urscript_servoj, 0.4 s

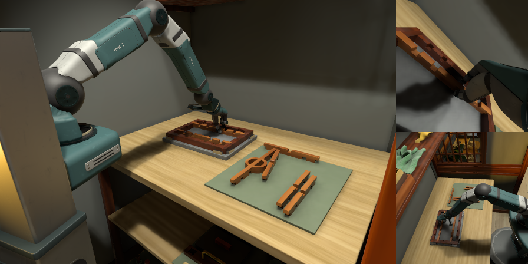R joints 18 55 92 -11 -2, 699 -194 39, 13 -7 -99, 95 -28 14, 2, tips 15 35 124, 16 60 125, 6 45 62. Torso joints 654. Base. Camera -347 -526 452, 86 37 -36, 38 -92 -3
servoj([0.3161, 0.9537, 1.5974, -0.1952, -0.0413])
rq_move(249)
set_thumb([0.015, 0.035, 0.124])
set_index([0.016, 0.060, 0.125])
set_middle([0.006, 0.045, 0.062])
set_torso([0.654])
set_base([0.000, 0.000, 0.0000])

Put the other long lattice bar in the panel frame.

servoj([0.3172, 0.9553, 1.5963, -0.1966, -0.0417])
set_thumb([0.016, 0.034, 0.124])
set_index([0.015, 0.061, 0.125])
set_middle([0.006, 0.045, 0.063])
